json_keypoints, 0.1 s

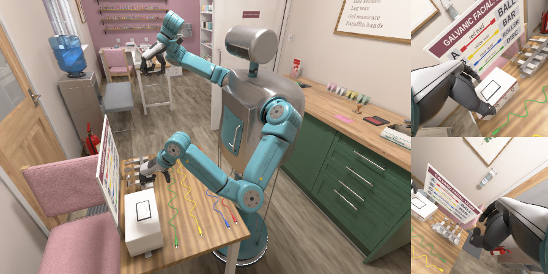R 437 -139 1385, 0 0 -100, 100 0 0, 9, tips 18 30 107, 18 64 108, 6 43 74. L 515 175 1085, -7 -15 -99, -97 22 3, 54, tips 15 0 125, 16 -94 125, 6 -44 74. Base. Camera 518 741 1640, -28 -79 -55, -94 33 0
{"right": {"points": [437.4, -139.0, 1504.6, 422.6, -138.9, 1384.6, 451.7, -138.9, 1384.6], "thumb": [17.8, 29.7, 106.5], "index": [17.8, 64.2, 107.7], "middle": [6.4, 43.4, 74.1]}, "left": {"points": [522.7, 192.2, 1203.9, 478.4, 183.0, 1086.7, 550.8, 166.5, 1084.1], "thumb": [15.3, 0.3, 124.8], "index": [15.5, -94.4, 125.4], "middle": [6.0, -43.6, 74.0]}, "base": [0.0, 0.0, 0.000]}

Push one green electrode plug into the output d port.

{"right": {"points": [437.3, -139.1, 1504.7, 422.5, -139.1, 1384.7, 451.7, -139.1, 1384.7], "thumb": [17.9, 29.4, 106.6], "index": [17.9, 64.4, 108.4], "middle": [6.4, 43.5, 74.1]}, "left": {"points": [504.7, 209.4, 1155.2, 461.4, 200.5, 1037.5, 534.8, 187.2, 1035.2], "thumb": [15.4, 0.3, 124.7], "index": [15.6, -94.4, 125.4], "middle": [6.0, -43.1, 74.1]}, "base": [-0.2, 0.0, 0.000]}
